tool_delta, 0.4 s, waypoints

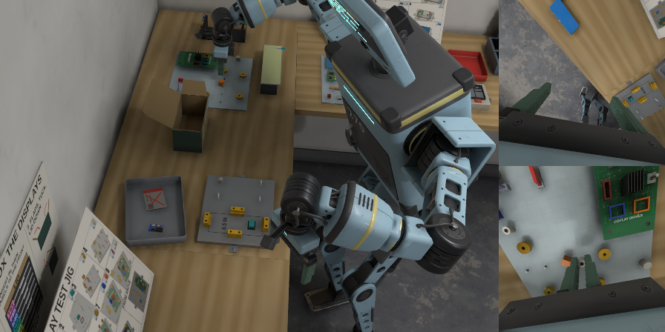R -36 1382 1856, -1 100 0, 8 0 100, 12. L 144 1124 831, 0 100 0, -53 0 85, 110. Base. Camera 1430, 3 71 70, 100 -5 0

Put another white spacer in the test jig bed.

R488429458500500500488 L500500500 B500500500
